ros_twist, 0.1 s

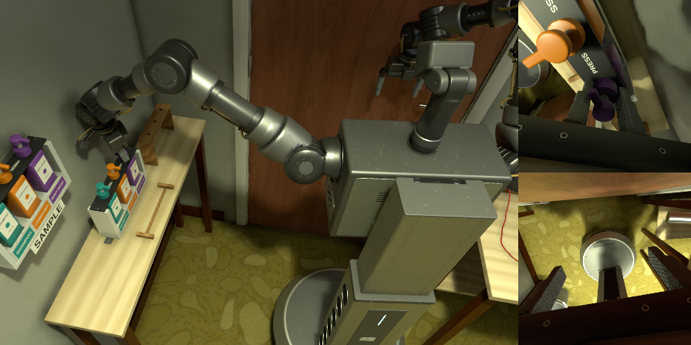R 452 -70 290, 0 0 -100, 0 -100 0, 110. L 237 794 175, 9 -11 -99, 77 64 0, 31. Base. Camera -594 380 1107, 64 -1 -77, 2 -100 3

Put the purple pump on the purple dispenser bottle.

right_twist: {linear: {x: 0.000, y: 0.000, z: 0.000}, angular: {x: 0.00, y: 0.00, z: 0.00}}
right_gripper: {position: 0.110}
left_twist: {linear: {x: -0.013, y: -0.008, z: -0.002}, angular: {x: -0.05, y: -0.05, z: -0.70}}
left_gripper: {position: 0.000}
cmd_vel: {linear: {x: 0.000, y: 0.000}, angular: {z: 0.00}}
